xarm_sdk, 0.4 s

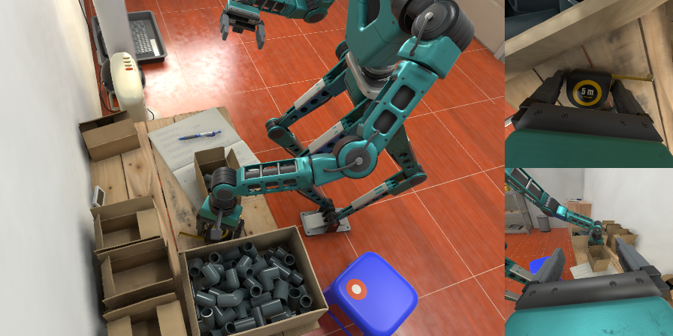R 394 -68 321, 10 99 -7, 96 -7 26, 94. L 513 376 20, 8 16 -98, 89 -46 0, 90. Camera 570 789 918, -17 -56 -81, -98 17 9
right.set_servo_cartesian([394.3, -67.8, 321.0, 105.0, -74.4, 160.0])
right.set_gripper_position(850)
left.set_servo_cartesian([513.1, 375.5, 20.1, 179.9, -10.1, 62.6])
left.set_gripper_position(814)

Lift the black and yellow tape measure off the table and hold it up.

left.set_servo_cartesian([512.8, 375.6, 20.2, 179.9, -10.1, 62.6])
left.set_gripper_position(748)
